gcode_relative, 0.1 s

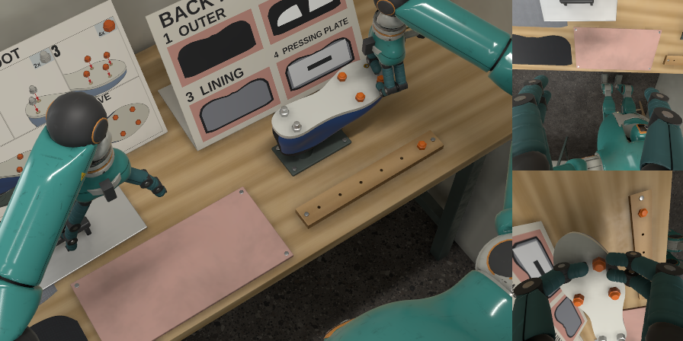R 571 -360 137, 0 0 -100, -98 18 0, 21, tips 0 -20 129, 12 18 131, -12 18 130. L 455 224 357, 0 0 -100, 0 -100 0, 126, tips 0 75 145, 12 -74 147, -12 -74 147. Base. Camera -151 303 1386, 46 -24 -85, -52 -86 -4

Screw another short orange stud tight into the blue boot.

T1 G91 G1 X0.0 Y0.0 Z0.0 A0.0 B0.2 C0.1 S21.3
